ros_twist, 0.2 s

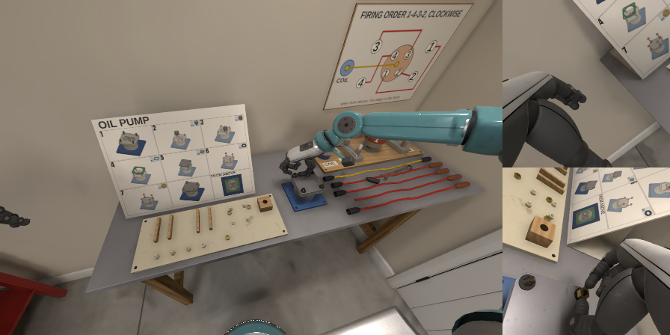R 511 -259 61, 0 -1 -100, 45 89 -1, 8, tips 17 30 107, 18 64 108, 7 44 74. L 398 410 151, 0 0 -100, -100 0 0, 96, tips 15 12 123, 21 -106 124, 4 -106 125. Base. Head -14 44. Camera 170 -20 479, 69 -18 -70, -25 -97 0

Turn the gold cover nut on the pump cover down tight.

right_twist: {linear: {x: -0.001, y: 0.008, z: 0.000}, angular: {x: -0.01, y: 0.00, z: 1.73}}
right_gripper: {position: 0.009}
right_thumb: {thumb_x: 0.000, thumb_y: 0.000, thumb_z: 0.000}
right_index: {index_x: 0.000, index_y: 0.000, index_z: 0.000}
right_middle: {middle_x: 0.000, middle_y: 0.000, middle_z: 0.000}
left_twist: {linear: {x: 0.000, y: 0.000, z: 0.000}, angular: {x: 0.00, y: 0.00, z: 0.00}}
left_gripper: {position: 0.096}
left_thumb: {thumb_x: 0.000, thumb_y: 0.000, thumb_z: 0.000}
left_index: {index_x: 0.000, index_y: 0.000, index_z: 0.000}
left_middle: {middle_x: 0.000, middle_y: 0.000, middle_z: 0.000}
cmd_vel: {linear: {x: 0.000, y: 0.000}, angular: {z: 0.00}}
head: {pan: 0.00, tilt: 0.00}
